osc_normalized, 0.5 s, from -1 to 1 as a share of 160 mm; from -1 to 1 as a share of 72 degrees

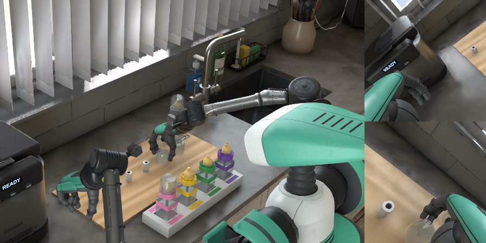R 625 -182 42, 1 0 -100, 100 0 1, 45, tips 15 15 124, 24 76 125, 6 74 125, -10 40 66, -21 39 59. L 428 336 223, -1 0 -100, -100 -1 1, 34, tips 15 -22 124, 23 -71 125, 6 -71 125, -10 -40 66, -22 -39 59. Base. Camera -411 1057 1131, 53 -68 -51, -76 -64 7

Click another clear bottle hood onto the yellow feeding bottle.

[-0.057, 0.031, 0.170, 0.000, 0.000, 0.000, 0.55, 0.018, 0.229, -0.073, -0.011, -0.130, -0.033, -0.005, -0.110, -0.039, 0.001, 0.001, -0.028, 0.003, -0.002, -0.015, 0.000, 0.000, 0.000, 0.000, 0.000, 0.000, 0.29, 0.000, 0.000, 0.000, 0.000, 0.000, 0.000, 0.000, 0.000, 0.000, 0.000, 0.000, 0.000, 0.000, 0.000, 0.000, 0.000, 0.000, 0.000]
